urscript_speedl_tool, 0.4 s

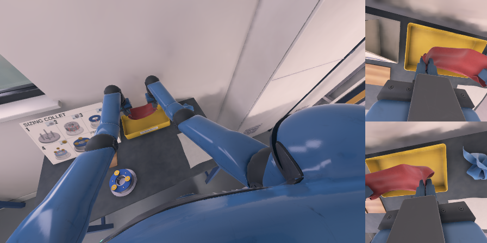R -194 675 622, -13 98 15, 91 6 41, 7. L -362 676 554, -3 98 20, 91 -5 40, 9. Base. Camera 848, 0 81 58, 100 0 0

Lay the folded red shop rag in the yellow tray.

speedl(in_tool([-0.010, 0.005, 0.059, -0.02, -0.01, 0.00]), a=5) # right
rq_move(244) # right
speedl(in_tool([-0.012, -0.002, 0.057, 0.00, 0.00, 0.00]), a=5) # left
rq_move(238) # left
set_base([0.000, 0.000, 0.000])
